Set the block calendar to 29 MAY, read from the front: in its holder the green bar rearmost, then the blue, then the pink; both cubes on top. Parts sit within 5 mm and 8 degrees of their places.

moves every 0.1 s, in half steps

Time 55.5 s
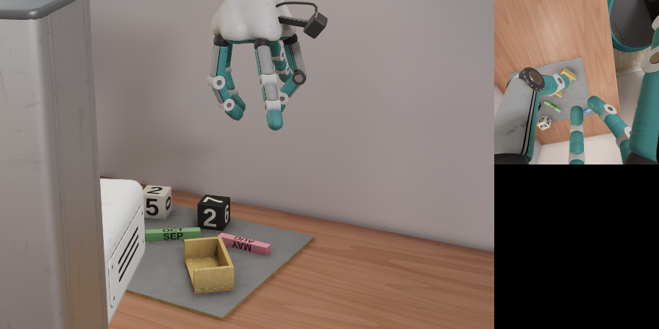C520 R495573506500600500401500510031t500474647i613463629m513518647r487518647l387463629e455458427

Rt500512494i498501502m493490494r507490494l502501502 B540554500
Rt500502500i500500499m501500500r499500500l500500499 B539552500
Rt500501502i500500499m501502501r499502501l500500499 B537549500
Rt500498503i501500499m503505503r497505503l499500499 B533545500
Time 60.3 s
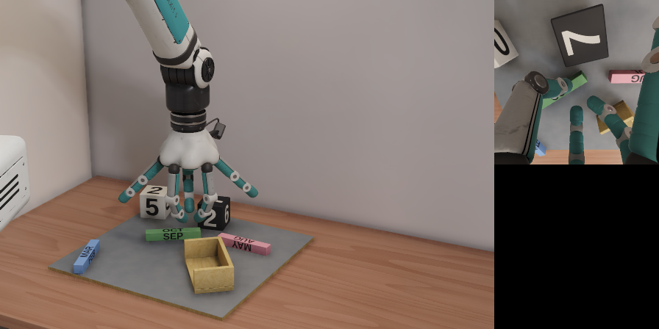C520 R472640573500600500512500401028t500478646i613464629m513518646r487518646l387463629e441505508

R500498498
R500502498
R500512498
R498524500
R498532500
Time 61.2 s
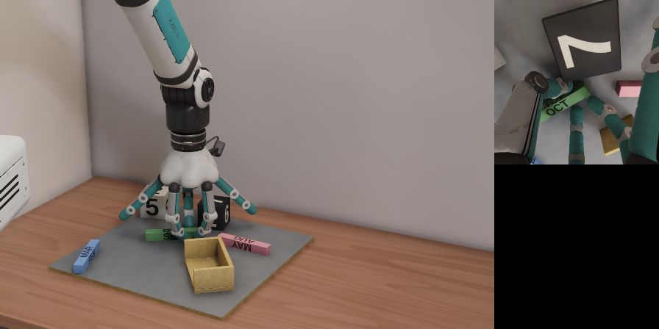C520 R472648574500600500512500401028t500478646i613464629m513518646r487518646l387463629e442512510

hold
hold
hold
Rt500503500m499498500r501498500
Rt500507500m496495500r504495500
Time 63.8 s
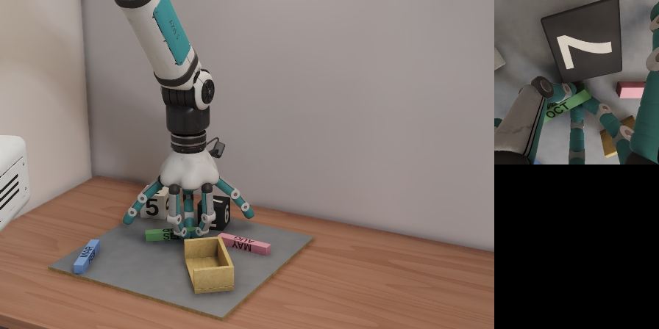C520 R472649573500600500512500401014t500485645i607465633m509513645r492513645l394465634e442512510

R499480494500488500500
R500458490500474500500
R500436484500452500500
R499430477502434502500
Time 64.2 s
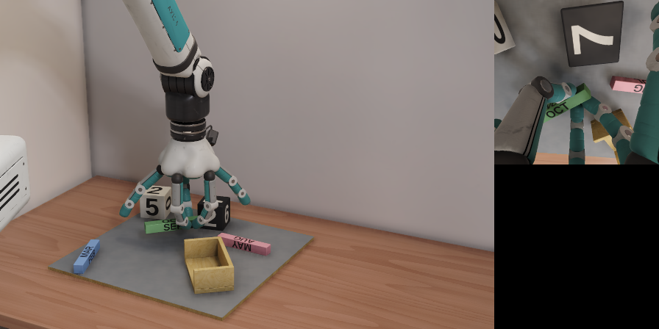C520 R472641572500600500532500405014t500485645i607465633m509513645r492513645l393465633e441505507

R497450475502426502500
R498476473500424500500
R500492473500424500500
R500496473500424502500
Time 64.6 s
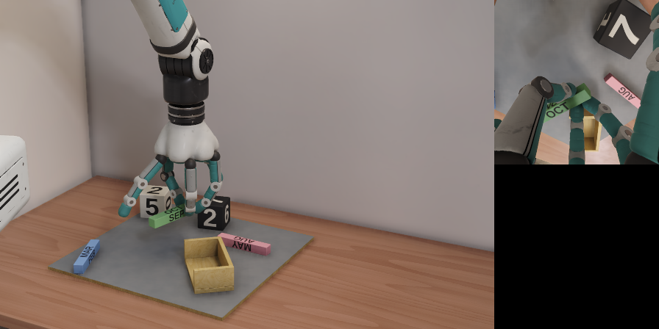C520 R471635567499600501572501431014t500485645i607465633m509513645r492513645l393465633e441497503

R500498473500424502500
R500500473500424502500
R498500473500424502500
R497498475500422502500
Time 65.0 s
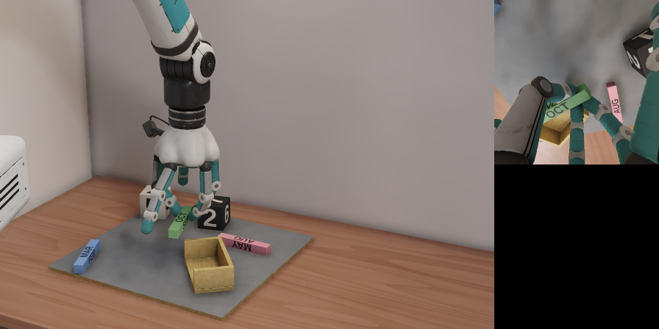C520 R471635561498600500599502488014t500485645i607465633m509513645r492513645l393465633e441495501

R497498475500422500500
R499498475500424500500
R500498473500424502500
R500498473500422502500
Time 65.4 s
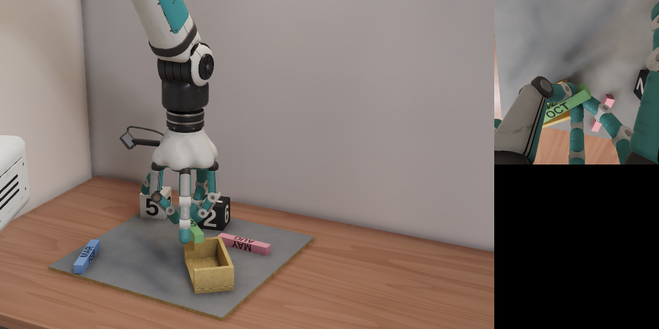C520 R471635556498600498590503544014t500485645i607465633m509513645r492513645l393465633e441493500

R498498473500422502500
R497498475500424502500
R498498473498424502500
R500498473498424500500
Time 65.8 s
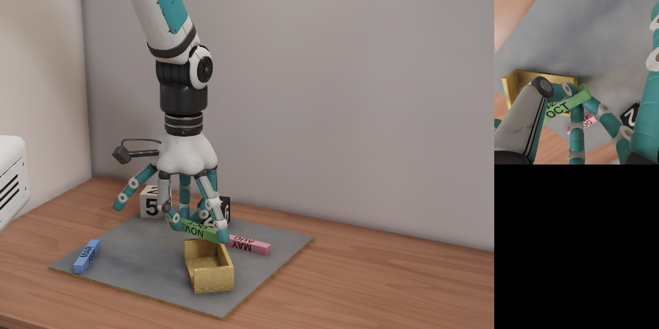C520 R470635551498600497558504582014t500485645i607465633m509513645r492513645l393465633e442491498

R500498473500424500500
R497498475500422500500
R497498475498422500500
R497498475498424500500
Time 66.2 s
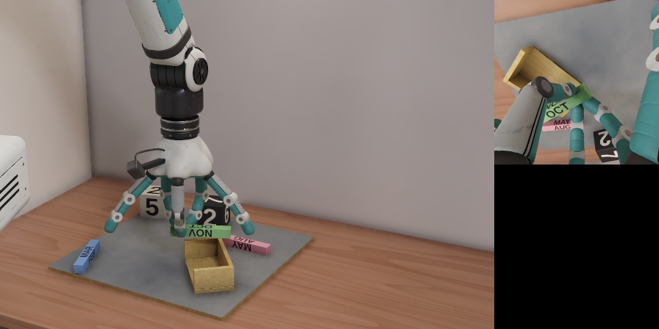C520 R470635546500600496503504600014t500485645i607465633m509513645r492513645l393465633e441489496

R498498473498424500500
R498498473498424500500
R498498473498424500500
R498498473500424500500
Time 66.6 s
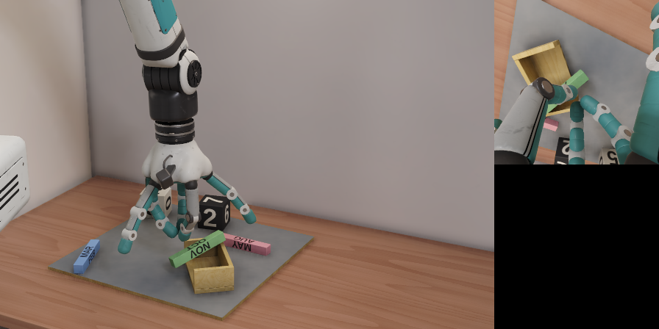C520 R470634540504600495443506582005t500491643i607465633m507509643r493509644l393465633e440486494

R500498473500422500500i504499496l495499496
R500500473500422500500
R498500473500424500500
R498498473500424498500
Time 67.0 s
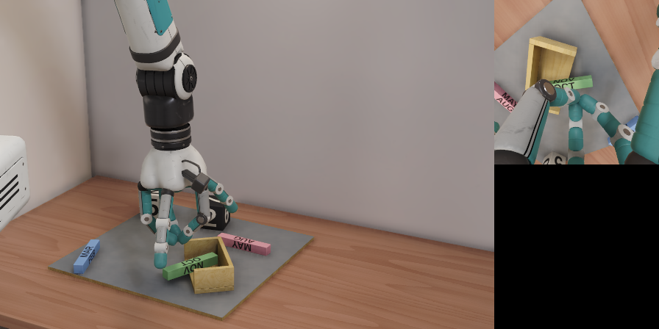C520 R470635534505600498408506538002t500493641i610464630m507507643r493507643l389464630e441483492

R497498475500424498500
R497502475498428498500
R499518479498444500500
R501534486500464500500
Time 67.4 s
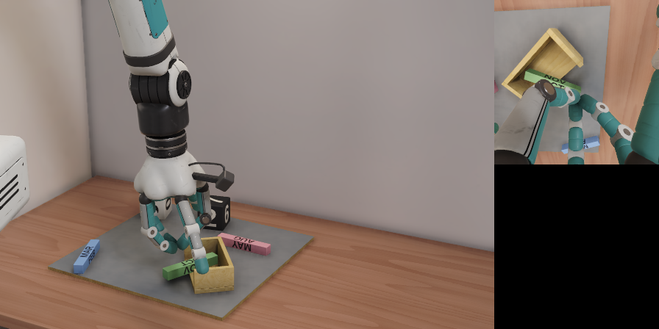C520 R469635530507600501401507492002t500493641i610464630m507507643r493507643l389464630e441482490

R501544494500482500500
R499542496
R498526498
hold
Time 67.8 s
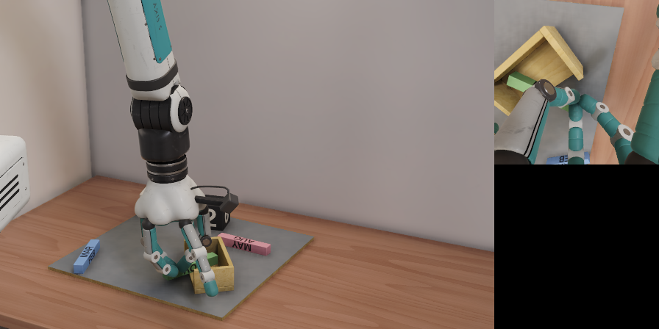C520 R469645529507600501402507480002t500493641i610464630m507507643r493507643l389464630e444488494

hold
hold
Rt500495503m501503502r499503502
Rt500493504i501500500m502505503r498505503l499500500
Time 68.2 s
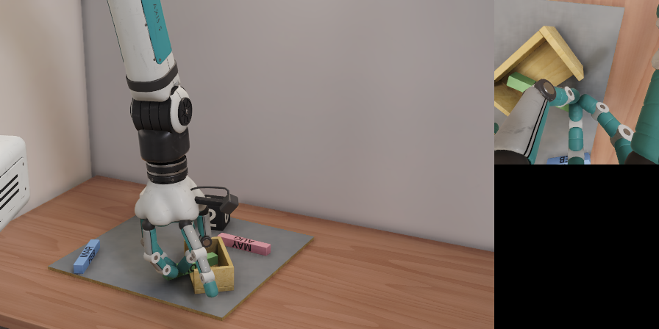C520 R469645529507600501402507480005t500491643i610464630m507508644r493508644l388464630e444488494

Rt500489504i500500501m505508503r496508503
Rt500488503m506510502r494510502l499500500
Rt500487501i501500500m507511501r493510501
Rt500487501i502499499m507511501r492511501
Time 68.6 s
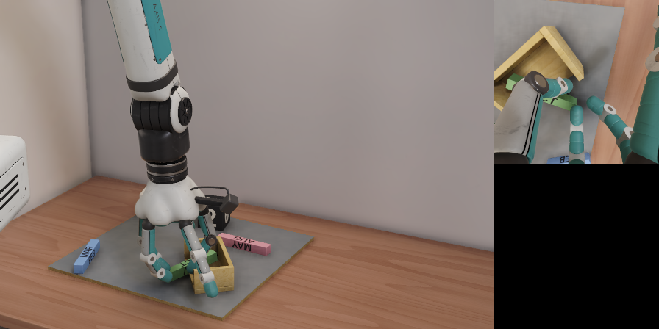C520 R469644529507600501402507480031t500476646i612464630m514519646r486519646l387464629e444488494

Rt500488501m508511501r492510501
Rt500488500m508510500r492510500
Rt500489500m507510500r493510500
Rt500489500i501500499m507510500r493510500
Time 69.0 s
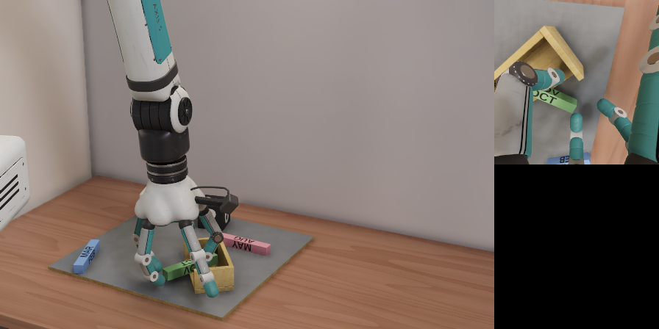C520 R469644529507600501402507480060t500462647i612463630m522531646r478530646l387464629e444488494

Rt500489500m507510500r493510500
Rt500488500m507510500r493510500
R500490500502506500500t500506500m497495500r504495500
R500472500502516500500t500512500m493490500r507490500
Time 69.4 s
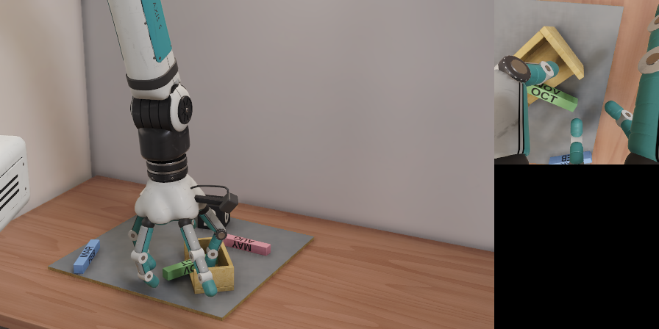C520 R470643529507600502402507483073t500456647i611464631m527536647r474536647l387464629e444488494

R502462500500534500500m493490500r507490500
R502466502500556500500t500509500m494492500r506492500
R503476505500570502500t500508500m495493500r505493500
R503488507500576502500t500510500m494492500r506491500
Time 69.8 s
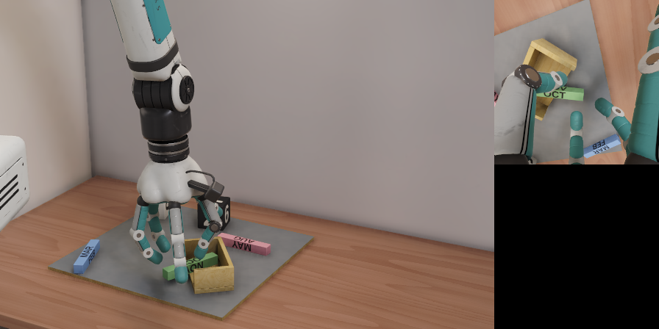C520 R470637530506600499404506526047t500469647i611464631m519526647r481525647l387464629e442484491

R503496505500578502500t500506500m493491500r506491500
R503500505500578500500t500506500m497496500r504495500
R503498505502576500500t500505500m497496500r503496500
R503498505502576500500t500504499m498498499r502497499l501500500
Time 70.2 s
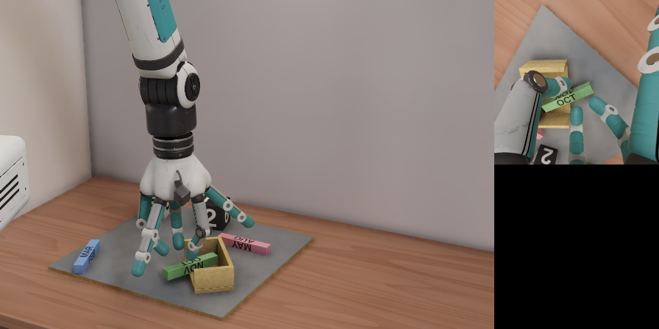C520 R471637531504600496433505574031t500477647i611464631m514520647r486518647l387464629e442485492

R503498505502578502500t500501500m499499500r501499500l500499500
R503500505502578500500t500501500m499499500l500500499
R503500505500576500500
R503498505500576500500
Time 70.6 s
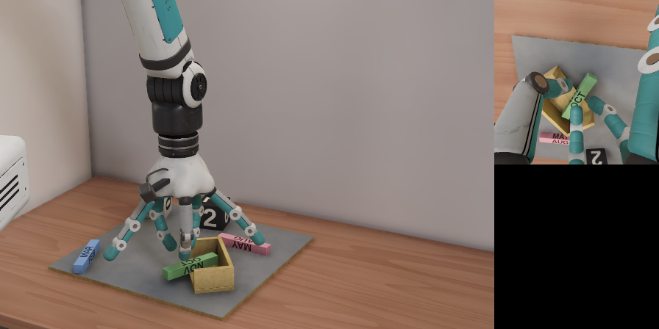C520 R471637533501600495485505599028t500478647i611464631m513518647r487518647l388464629e443486493

R503498505502578500500
R503498505502578500500l500500501
R503498505502578500500l501500501
R503498505502576498500l500500501
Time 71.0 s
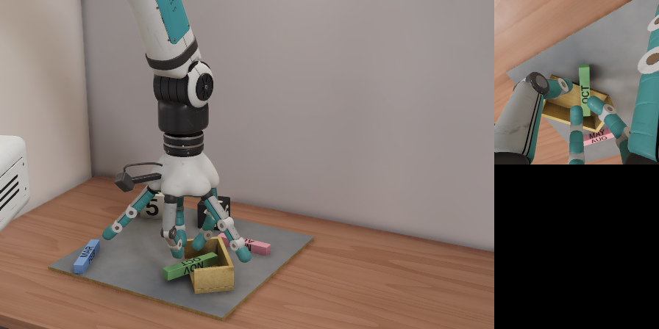C520 R472637534499600497542504591028t500478647i611464631m513518647r487518647l388464630e444487493

R503498505502576498500
R503498505500578500500
R503498505500578500500
R503498505500578498500
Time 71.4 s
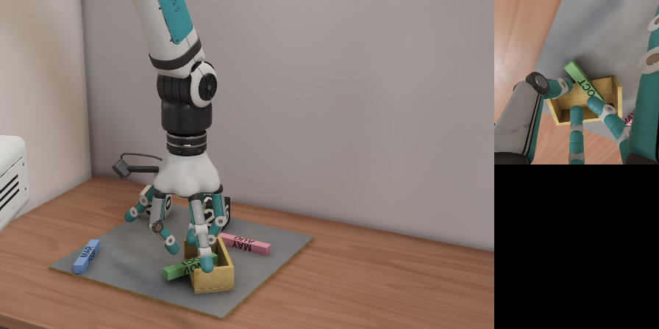C520 R473637536498600498585503553028t500478647i611464631m513518647r487518647l387464629e445487493

R503498503502576498500
R501498504502576498500
R501498504500578498500
R503498505500578498500
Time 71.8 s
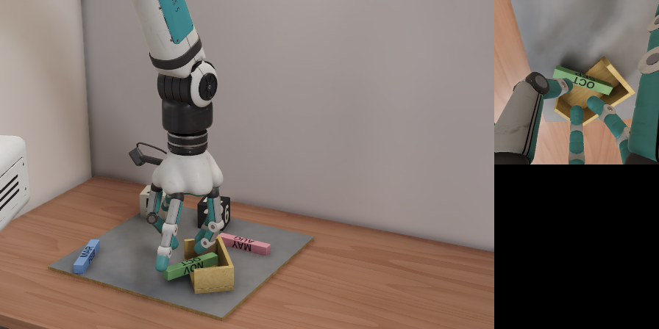C520 R473637537499600500600501498028t500478647i611464631m513518647r487518647l387464629e445487493

R503500505500578498500
R503500505500578500500
R501498504500576500500
R502498502498576498500
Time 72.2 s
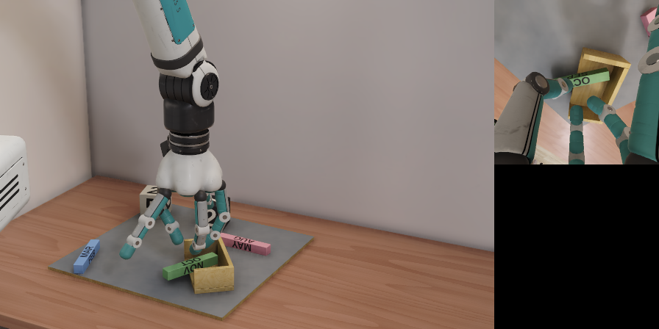C520 R474637538499600500583501444028t500478647i611464631m513518647r487518647l387464629e445488493

R502504502498566498500
R502514502500548500500
R502518502500530500500
hold
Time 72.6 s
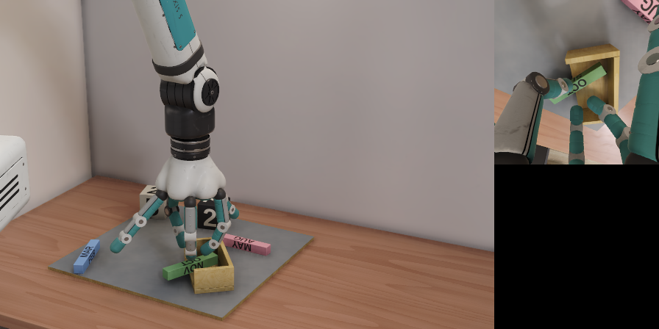C520 R474640539500600500562500421028t500478647i611464631m513518647r487518647l387464629e446490495

hold
R498498498
hold
hold
R498508498
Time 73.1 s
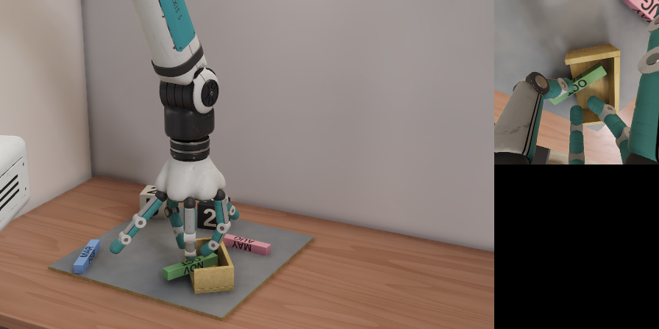C520 R474640539500600499561500421028t500478647i611464631m513518647r487518647l387464629e446490495

R498518498
R500526498
R500526500
R500520498
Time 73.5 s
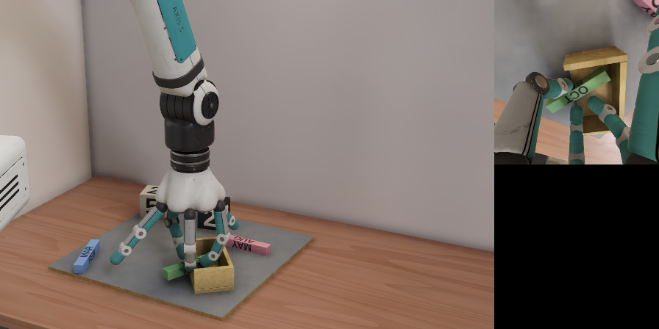C520 R474645539500600499561500421028t500478647i611464631m513518647r487518647l387464629e447494497

R500510498
R498504498
hold
hold
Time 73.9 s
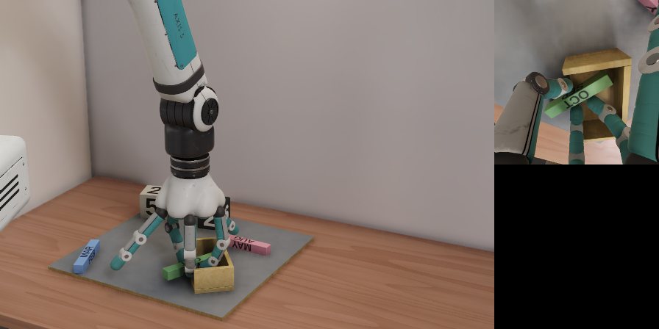C520 R474647539500600499561500421028t500478647i611464631m513518647r487518647l387464629e447495498

hold
Rt500504500m498497500r503496500
Rt500507500m496494500r505494500
Rt500505500m494492500r504495500
Rt500505500m497495500r504495500
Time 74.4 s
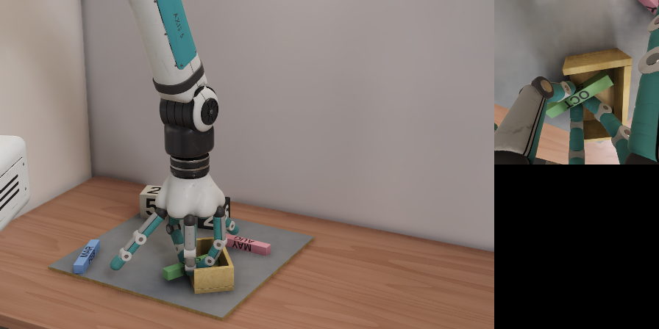C520 R474647539500600499561500421017t500484647i611464631m509513648r490514648l387464629e447495498

Rt500501499m498497499r502497499
Rt500505497i501500499m498497497r503496497
Rt500509495i498501501m496494495r504493495l503501503
Rt500512493i495502504m495492494r505492494l506502505
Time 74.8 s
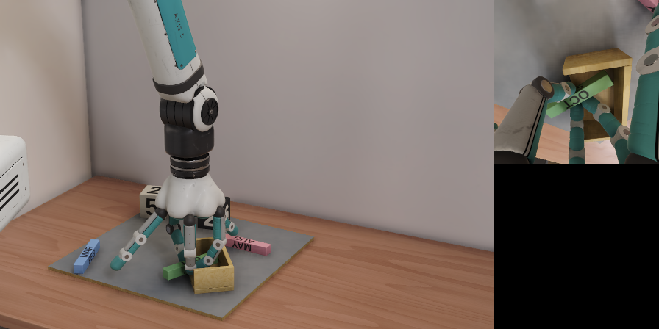C520 R474647539500600499561500421014t500484646i608465633m508512646r492512647l389464631e447495498

R498488498500494500500i494502505m496493496l506502505
R497470497500482500500i495501504l506502505
R493452496500462498500l506502505
R489438493499440496500i498500501m496492496r504492496l506502505
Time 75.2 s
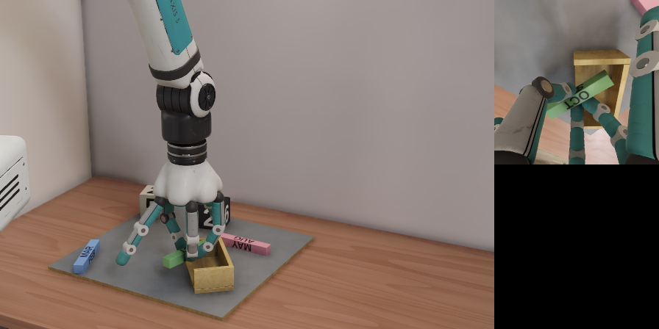C520 R473640539501600500576499435013t500485646i601467639m508512646r492512646l396466637e445491495

R488446491497426495500l506502504
R488472491497420495500
R487502493497420495500i497501502r503491495
R485528493499422496500i496502502l505501503
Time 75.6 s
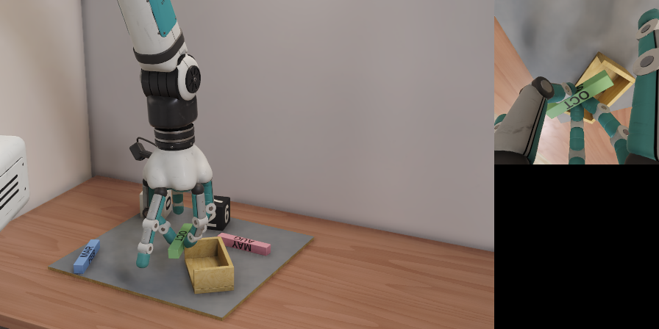C520 R471635537505600499598495481013t500485646i599467640m508512646r492512646l401468640e441485493

R487542493498432498500m497492495l506502503
R492546492500452498500
R495534495500472498500i496501502m497492496l504501502
Ri495502503l504501502
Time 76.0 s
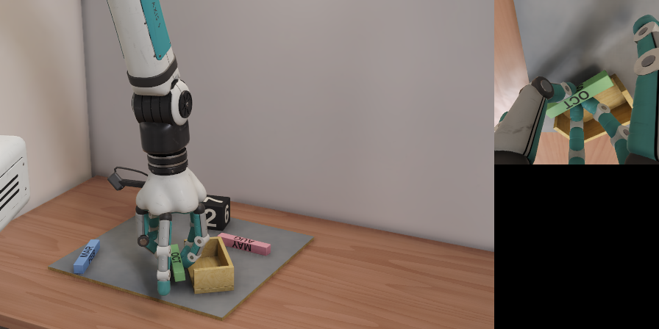C520 R469644536507600501598493520013t500485646i594469643m508512646r492512646l407470644e442490497

hold
R500498498
hold
R508504500500498500500
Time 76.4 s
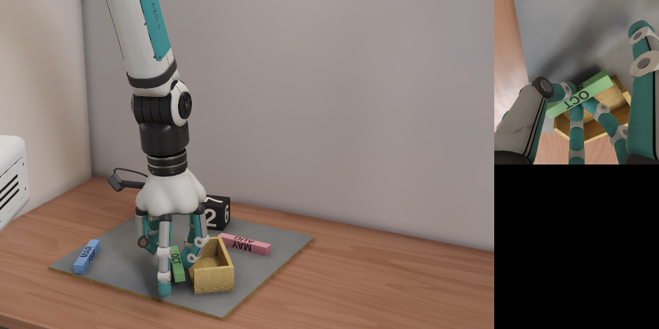C520 R469645536507600501598493520013t500485646i591471645m508512646r492512646l410471645e442490497

R520510502
R528510504500498500500
R528506504i499500500m498492496r502491496
R522502503
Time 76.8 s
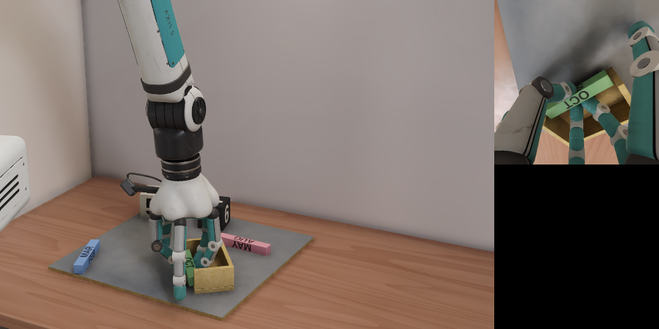C520 R475647537507600501597493521013t500485646i590471645m508512646r492512646l410471645e445493497

R514500501
R506500499
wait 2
Rt500508496m499493497r502493497
R498500498t500503499m500498499r501498499
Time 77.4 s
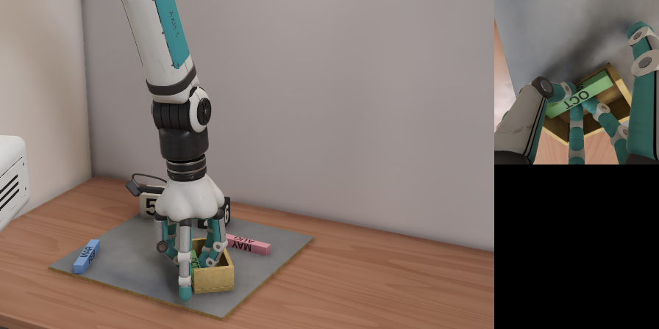C520 R476647538507600501597493521013t500485646i589471645m508512646r492512647l410471645e446494497

Rt500499500m500501500r500501500
Rr499501500
Rt500499500m501500500
Rt500499500m501500500r499500500
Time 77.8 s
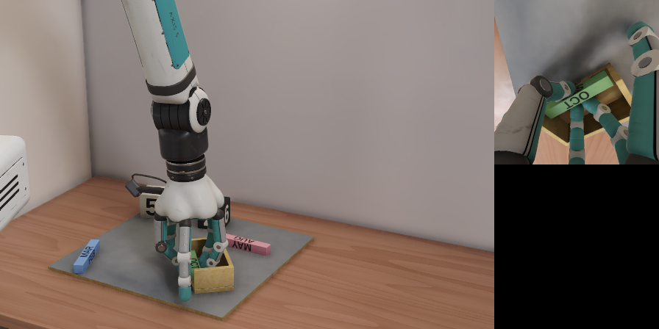C520 R476647538507600501597493521016t500483646i589471645m508513647r491513647l410471645e446494497

Rt500497500m503502500r498502500
R500496500t500496499m503503499r497503499
R500478500i501500499r497503500l499500499
R496460499t500499500i512496493m502502500l488496493
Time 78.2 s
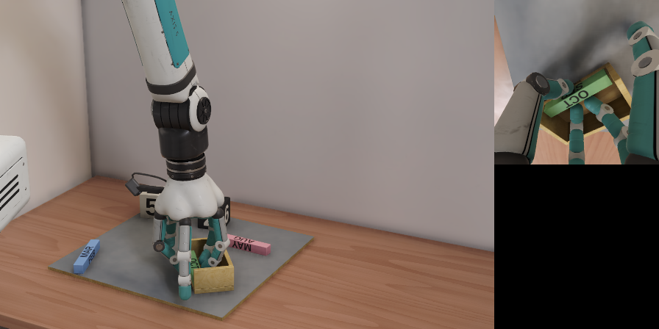C520 R476646538507600501597493521023t500480646i589471645m511515646r489515646l410471645e446493497

R481458502500504500500i513496492l487496492
R461466510500508502500t500500501i513496492m501501501l487496492
R430480521499514504500i511496492l488496491
R404492528499520504500i509497494l491497493
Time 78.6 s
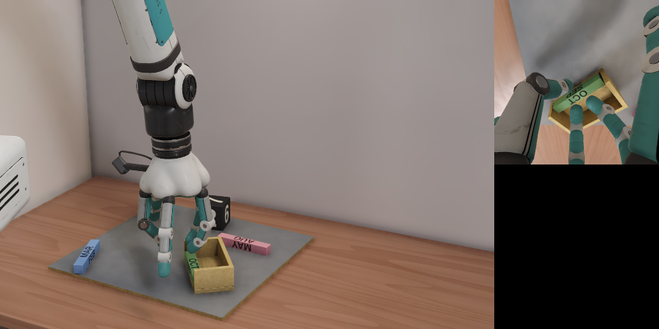C520 R467639540506600500599495515025t500479647i604466636m512517646r488516647l395466636e440487496

R391500531501524504500i507497494l492497494
R390498533501524506500i505498496
R390498533501522506500
R397500530501522506500i504499496l499500499
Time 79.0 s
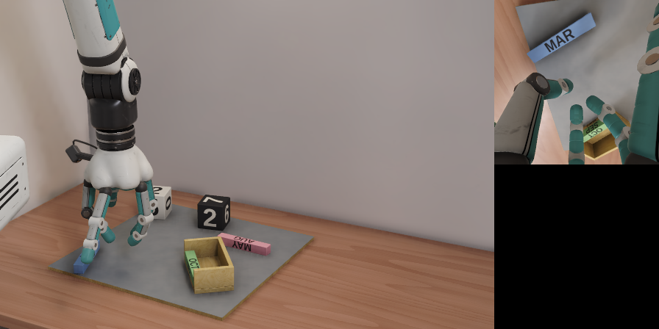C520 R447639547503600499600497500025t500479647i610464632m512517647r488516647l388463630e427487501

R419510523501518504500i502500498
R447518515502510502500i501500499
R476514505502504502500i502499498
R494504501i503499497
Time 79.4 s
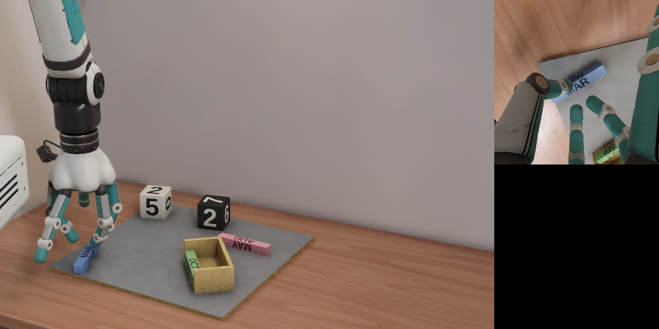C520 R431642551501600500599499489025t500479647i611464631m512517647r488516647l388463629e421489504

hold
hold
R502508498500502500500
R500520498
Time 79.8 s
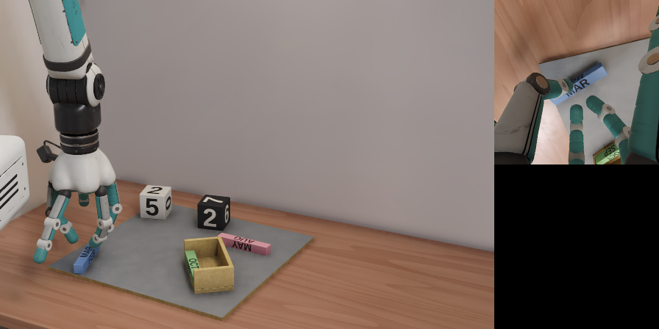C520 R431642551500600500599500488025t500479647i612464630m512517647r488516647l388463629e421490505

R500526498
R500526498
R500520498
R500512498
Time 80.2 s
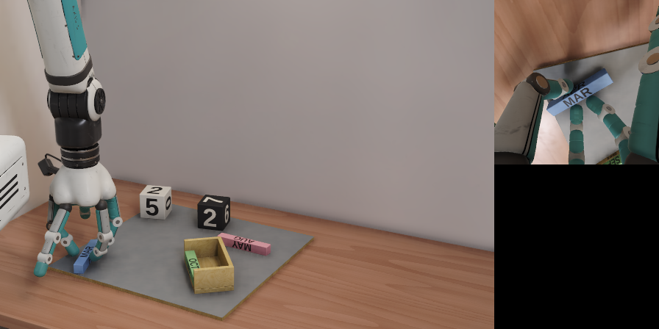C520 R431648551500600500599500488025t500479647i612464630m512517647r488516647l388463629e422494507

hold
R502500498
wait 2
Rt500502500i501499499m499499500r501499500
Rt500505500m497496500r503496500
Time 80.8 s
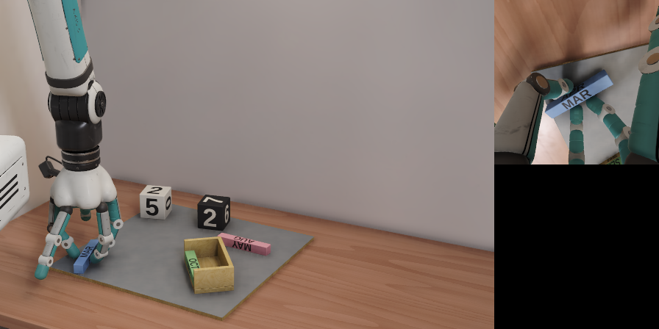C520 R431649551500600500599500488025t500480647i611464631m512517647r488516647l388463629e422494508

Rt500505500
Rt500505500i501500499m497496500r503496500
Rt500505500m497495500r504495500
Rt500500499m498497500r501499500
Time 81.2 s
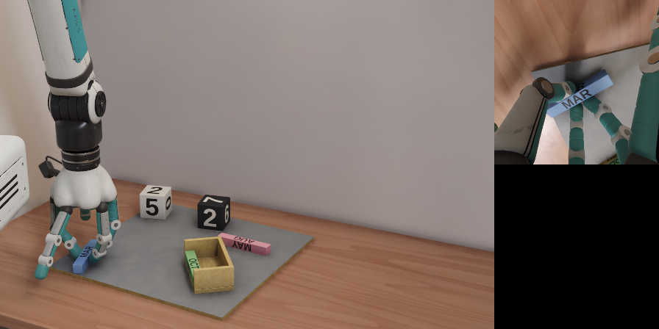C520 R431649551500600500599500488016t500484648i612464630m510513647r491513648l388463629e422494508

Rt500505497m498497497r503496497l501500501
Rt500509495i498501501m496494495r504493495l505502504
R503496497t500513493i495502504m495492494r505491494l506502505
R514484491500496500500i493502506l506502505
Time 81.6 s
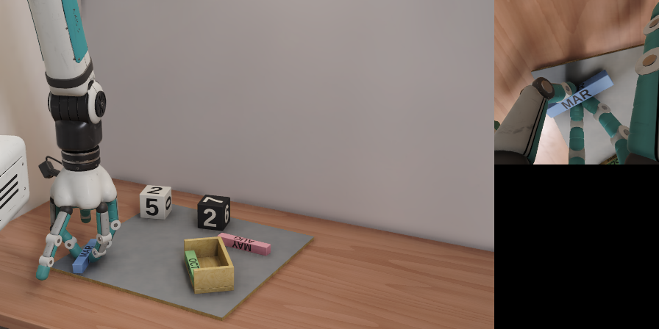C520 R431649551500600500599500488014t500485647i607465635m508512646r492512647l391465632e422494508

R530472484500492500500i495502504l506502505
R555476475500486498500i497501502l506502505
R573488465501480496500l506502504
R585496460499478494500i497501502l506502504
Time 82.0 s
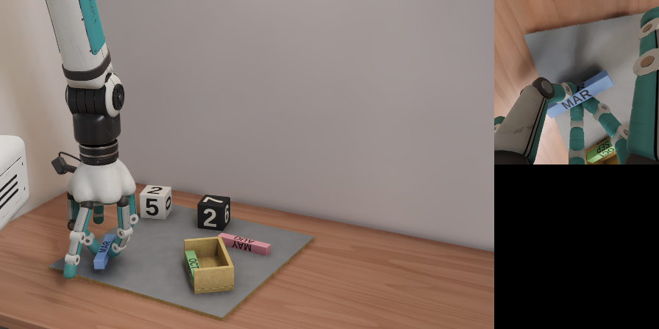C520 R442645546502600500600498498013t500485646i601467639m508512646r492512646l398467638e428490503

R587498458499478494500i496501503m496492496l507502504
R585500458499476496500i496501503l507502504
R580498463501478496500i498501501l507502504
R562498471501482496500i501500499l506502503
